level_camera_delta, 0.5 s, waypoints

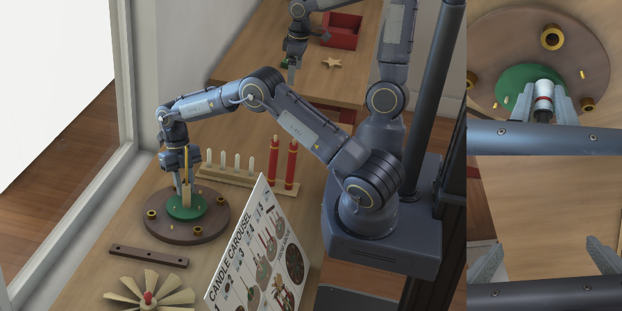R 234 860 1701, 0 100 0, -29 0 -96, 110. L -91 1050 1325, 18 94 -28, 85 0 53, 26. Base. Camera 1873, 2 57 82, 100 -4 0

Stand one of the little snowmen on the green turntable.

R500500500 L501505500500500500475 B500500500
